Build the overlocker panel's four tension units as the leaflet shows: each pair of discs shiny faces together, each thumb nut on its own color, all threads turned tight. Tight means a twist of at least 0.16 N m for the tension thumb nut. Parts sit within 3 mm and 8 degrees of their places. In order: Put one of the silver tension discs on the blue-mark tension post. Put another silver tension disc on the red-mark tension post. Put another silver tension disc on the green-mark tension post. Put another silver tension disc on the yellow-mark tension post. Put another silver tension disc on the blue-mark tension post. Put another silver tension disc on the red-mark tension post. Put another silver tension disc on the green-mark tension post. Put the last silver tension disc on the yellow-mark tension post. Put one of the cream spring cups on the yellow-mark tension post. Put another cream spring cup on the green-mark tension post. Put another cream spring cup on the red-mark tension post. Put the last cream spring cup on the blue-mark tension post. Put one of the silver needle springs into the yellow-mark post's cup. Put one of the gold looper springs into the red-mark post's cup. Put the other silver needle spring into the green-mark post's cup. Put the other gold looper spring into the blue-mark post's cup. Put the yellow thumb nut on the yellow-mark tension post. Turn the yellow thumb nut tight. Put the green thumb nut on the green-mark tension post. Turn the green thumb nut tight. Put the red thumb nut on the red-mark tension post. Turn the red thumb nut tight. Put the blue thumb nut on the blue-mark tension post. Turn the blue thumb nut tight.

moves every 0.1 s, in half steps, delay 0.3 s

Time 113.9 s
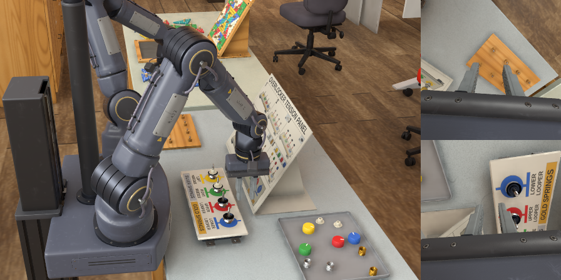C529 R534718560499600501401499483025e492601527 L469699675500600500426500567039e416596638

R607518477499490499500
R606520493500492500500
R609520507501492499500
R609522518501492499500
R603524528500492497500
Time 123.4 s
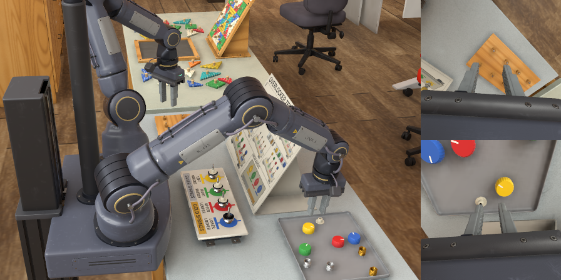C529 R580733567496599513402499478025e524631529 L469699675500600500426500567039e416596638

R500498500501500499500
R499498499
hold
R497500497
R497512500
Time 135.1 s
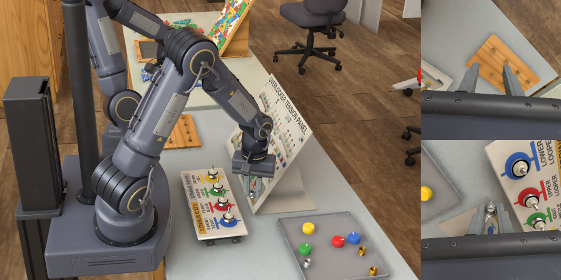C529 R529717573502600509402500521018e488600534 L469699675500600500426500567039e416596638

R442498599506500500500e469508562
R449502598506500500500
R455504597
R463508583503500500500
R475512556503500500500
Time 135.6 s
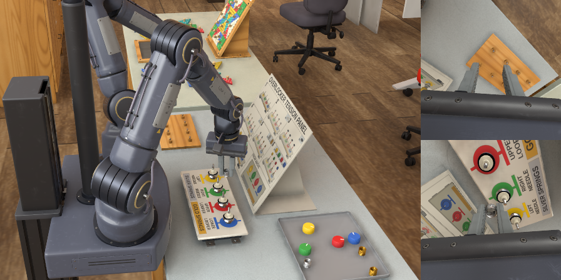C529 R513717599503599513402500522018e480601549 L469699675500600500426500567039e416596638

R485512533
hold
hold
hold
hold
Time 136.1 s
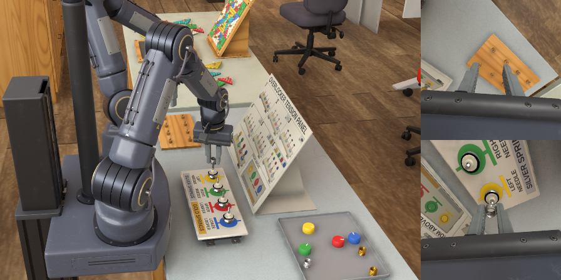C529 R506719615503599514402500522018e478605558 L469699675500600500426500567039e416596638

hold
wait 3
R500514494
R498528493
R498530493
R498520496501500499500
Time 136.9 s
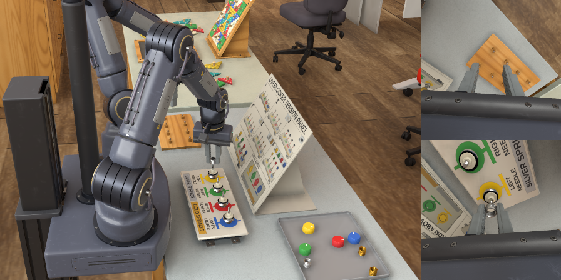C529 R506720615503599515402500522018e478606558 L468699675500600500426500567039e416596638

R497510497
R499506499
R500502503
R502502504
R500504503499500501500
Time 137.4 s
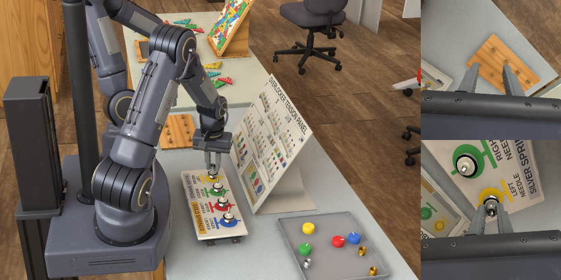C529 R506725614504599515402500522018e479607560 L469699675500600500426500567039e416596638

R500504500496500502500
R499502499493500502500
R499500499493500502500
hold
hold
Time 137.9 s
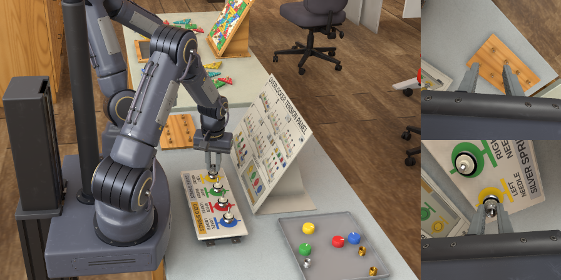C529 R506726615502599512402500522018e480609562 L469699675500600500426500567039e416596638

R500500497487500502500
R499502499477500503500
R497504500483500503500
R499504499493500502510
R500502497500500500509
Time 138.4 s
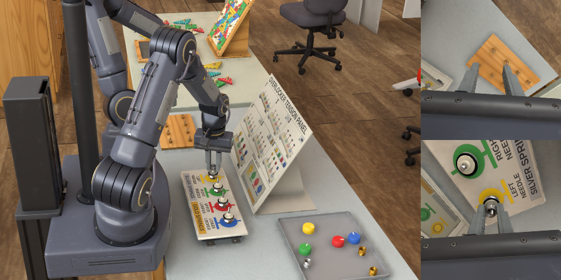C529 R506726615500600501402500522018e479611566 L469699675500600500426500567039e416596638

hold
hold
R499496499
R499478499500504500500
R500460494500508500500
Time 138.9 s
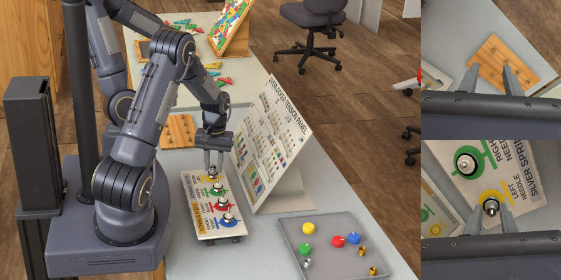C529 R506727615500600500402500522027e479612567 L469699675500600500426500567039e416596638

R508456474500512500500
R517464450500516500503
R532478426500518500500
R543486408500518500500e510474452
R551492400500516500500
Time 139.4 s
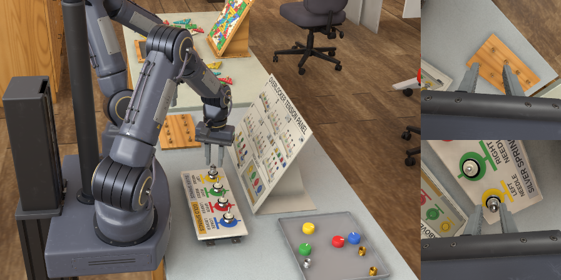C529 R508719610500600500404500530027e478607562 L468699675500600500426500567039e416596638

R554496399500516500500
R557500405500516500500
R562502405500518500500
R565502410500518500500
R570504412499518499500
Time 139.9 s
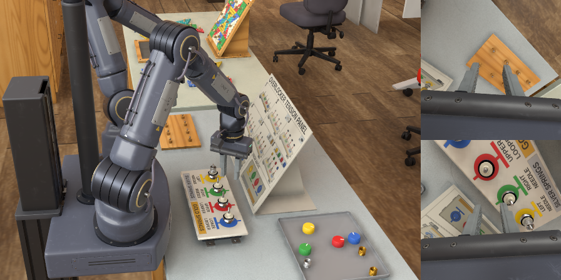C529 R521718587499600500410499544030e483602548 L469699675500600500426500567039e416596638

R574506416499518499500
R576506420500516500500
R583508421500518500500
R587510425500518500500e546524480
R589512432499518499500
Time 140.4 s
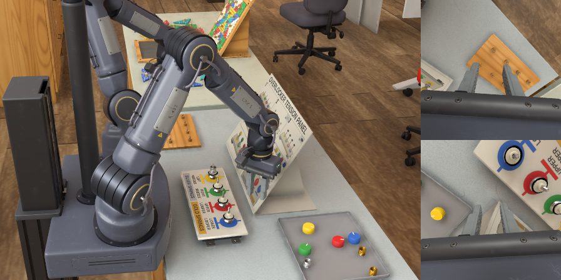C529 R541719563499600500419499558030e493604538 L469699675500600500426500567039e416596638

R589510438499516499500
R593512442500518497500
R595514446501518499500
R596516453500516500500
R599518456500516500500
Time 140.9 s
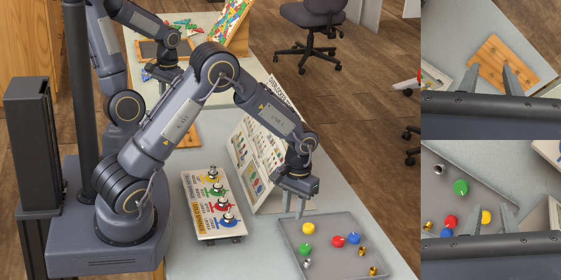C529 R563722548500600500428500569030e506612533 L469699675500600500426500567039e416596638

R601520460501518499500
R602522465500518497500
R597524470499516499500
R588528476499514499500
R563528483501510499500
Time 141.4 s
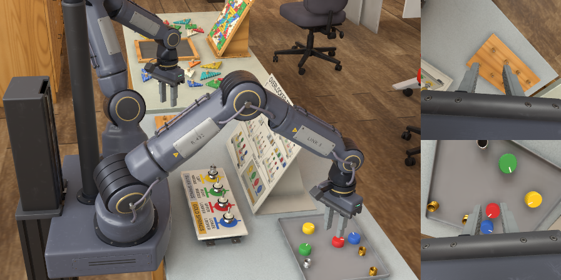C529 R591728537499600500441500580030e522629530 L469699675500600500426500567039e416596638

R539524490501506499500
R518512495
R506504500500502497500
hold
hold
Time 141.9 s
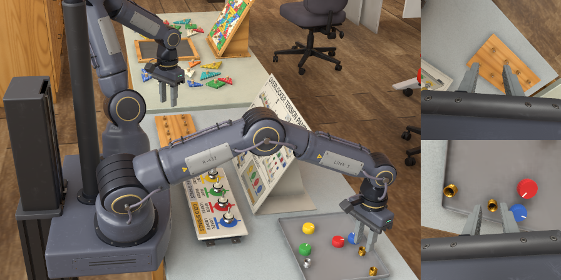C529 R603734534499600500446499584030e531647528 L469699675500600500426500567039e416596637

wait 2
R497502500
R494508503
R494520503
R496526502
R497522500
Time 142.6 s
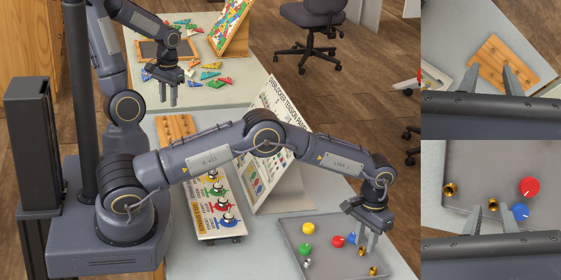C529 R603735534500600500447500584030e531647529 L469699675500600500426500567039e416596638

R500510500
R499504499
hold
R499500499500500500480
R499498499
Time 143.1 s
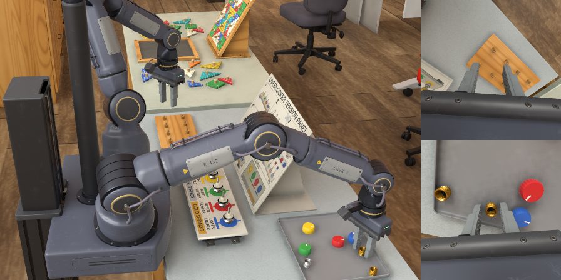C529 R603739535500600500446500584030e531649529 L469699675500600500426500567039e416596638

hold
hold
hold
hold
R497494500
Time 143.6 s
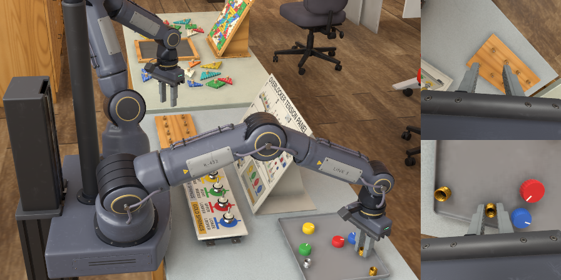C529 R603739535500600500446500584018e531649529 L469699675500600500426500567039e416596637

R493478502
R483458503501500499500
R458444510503500497500e465420508
R428442518503500497500e448398514
R410450525503500497500
R403460530503500497500
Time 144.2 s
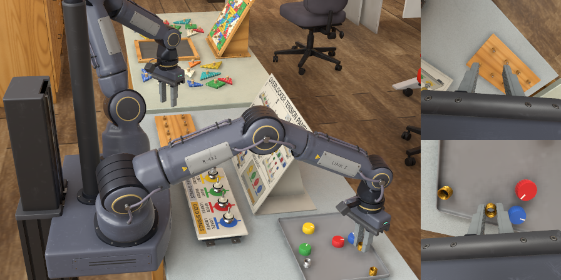C529 R598731536501600501447500584018e528640529 L469699675500600500426500567039e416596637

R398468533503500497500
R396474534503500497500
R396478537503500497500
R398480538
R399482542501500499500
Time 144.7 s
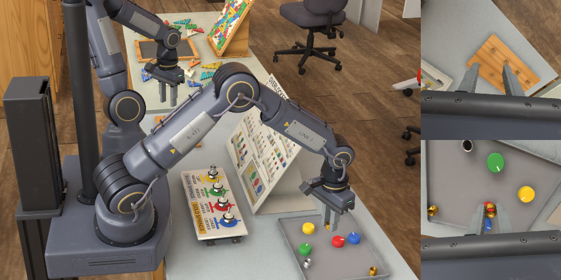C529 R575723544505600503447500585018e511616532 L469699675500600500426500567039e416596638

R399484545501500496500
R398486547501500496500
R401488547503500497500e434466520
R404492549503500497500
R405494554503500497500
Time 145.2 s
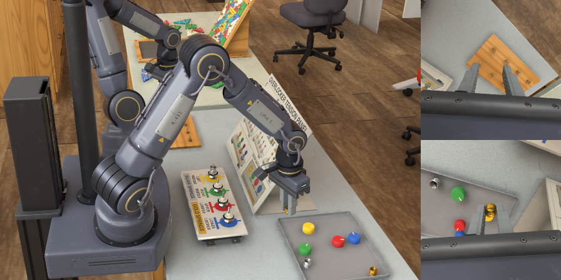C529 R550719555508600505447501585018e494603534 L469699675500600500426500567039e416596638

R405494556503500497500
R408496556503500497500
R412500555503500497500
R419504550503498497500
R442508538
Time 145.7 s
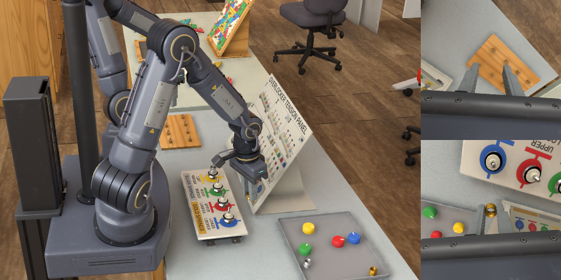C529 R526717569511599507447500585018e477597540 L469699675500600500426500567039e416596638

R461512524503500500500
R481508512
hold
hold
hold
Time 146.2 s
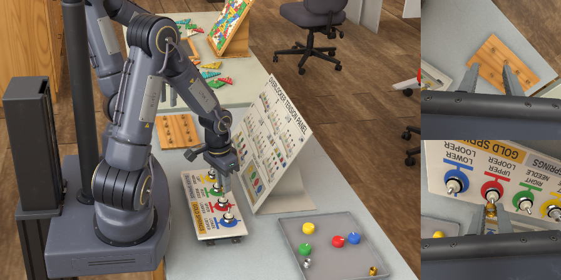C529 R512719578513599508446500584018e470597545 L468699675500600500426500567039e416596638

R499516499
R497530497
R497530497
R497520497
R500510497
R501504499
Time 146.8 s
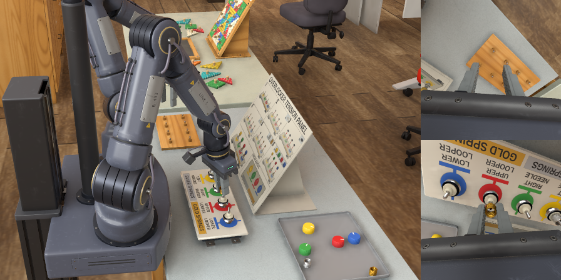C529 R512724578513599508446500584018e472599548 L469699675500600500426500567039e416596638

R503500500
R504500501
R503502500499500501500
R500502500497500503500
R499502499496500504500
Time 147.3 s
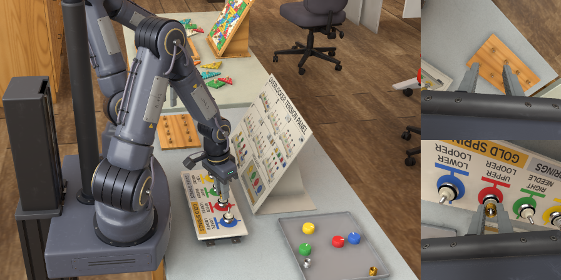C529 R513725578513599509446499584018e474600549 L468699675500600500426500567039e416596638

R499502499497500506500
R500502497499500504500
hold
hold
R499498499
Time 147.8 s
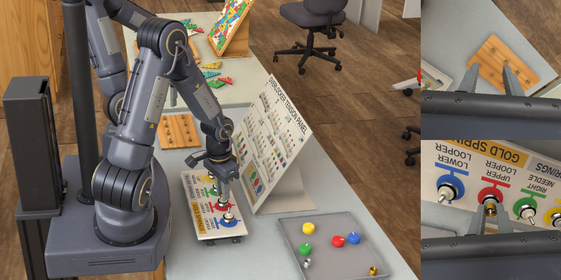C529 R513726578509599506446500584018e475601550 L468699675500600500426500567039e416596638

R499498499499500501500
R499500499493500510500
R501504499489500517500
R501504499492500514500
R500504497497500506510
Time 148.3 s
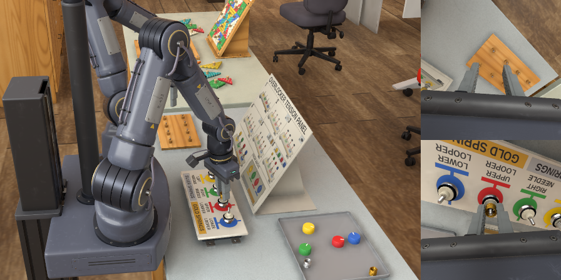C529 R513726578504600503446500584018e476601551 L468699675500600500426500567039e416596638

R499502499500500500509
hold
hold
R500496497
R500478497501502499500
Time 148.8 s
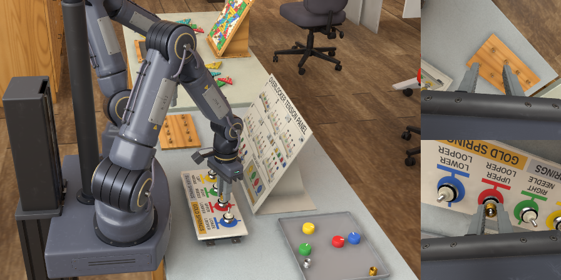C529 R513727578499600500446500584028e479603553 L469699675500600500426500567039e416596638

R501460496501506499500
R514454480500512500500
R533464459500514500500
R556478438500516500503
R570490423500514500500e532500469
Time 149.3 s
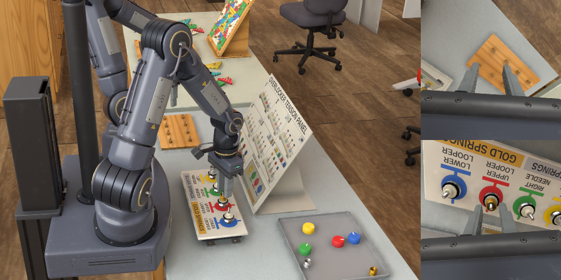C529 R514721577500600500450500587027e476600549 L468699675500600500426500567039e416596638

R578498414500514500500
R575504414500514500500
R578510412499516499500
R575514414499516499500
R575518414500516500500
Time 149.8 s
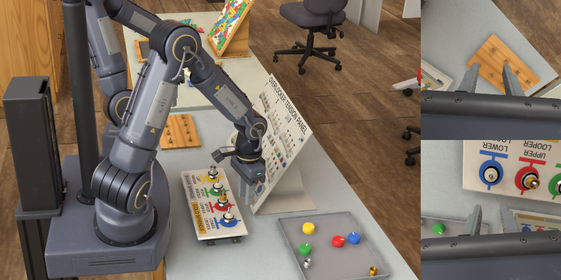C529 R531718559499600500462499592030e485600540 L469699675500600500426500567039e416596638

R575520414500516500500
R575524414500514500500
R576528417500514497500
R569536425500514497500
R560540433499512499500
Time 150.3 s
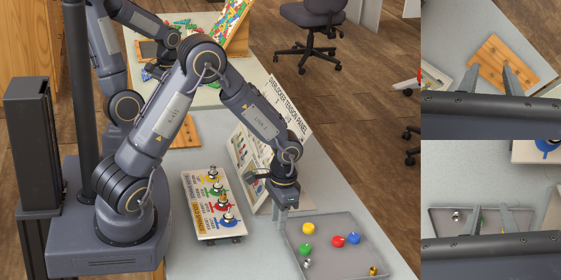C529 R551723537499600500475500597030e500606532 L469699675500600500426500567039e416596638

R541540451500510500500
R525534471
R508520488
hold
hold
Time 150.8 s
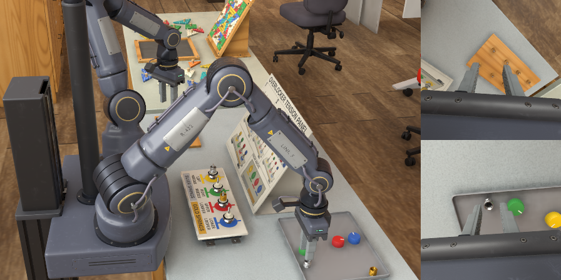C529 R565733523499600500484500599030e512616526 L469699675500600500426500567039e416596638

R499498499
R499500499500502500500
R499508499
R499516501
R499522501
R497520500e509512511
